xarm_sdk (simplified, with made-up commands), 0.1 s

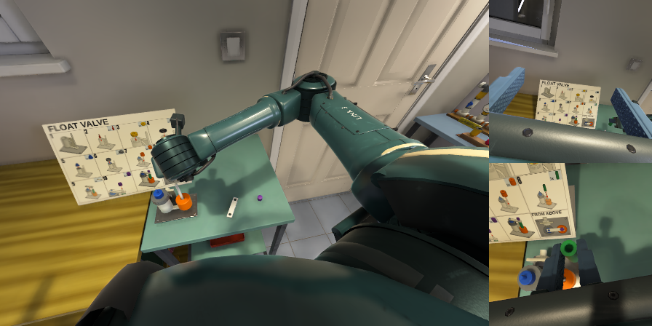R 478 -64 191, 69 -8 -72, -11 -99 0, 17. L 285 355 565, 92 -39 -7, -39 -92 -1, 110. Base. Head -30 45. Camera 99 -41 536, 61 -35 -71, -50 -86 0
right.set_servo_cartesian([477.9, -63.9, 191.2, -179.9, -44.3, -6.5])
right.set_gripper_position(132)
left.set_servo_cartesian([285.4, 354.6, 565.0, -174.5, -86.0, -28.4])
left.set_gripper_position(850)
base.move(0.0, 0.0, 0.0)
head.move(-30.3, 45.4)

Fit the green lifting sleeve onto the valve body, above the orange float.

right.set_servo_cartesian([462.8, -34.3, 194.2, -179.9, -44.2, -6.6])
right.set_gripper_position(75)
left.set_servo_cartesian([285.5, 354.5, 564.8, -175.2, -86.0, -27.7])
base.move(-0.2, -0.1, 0.0)
head.move(-30.1, 45.3)
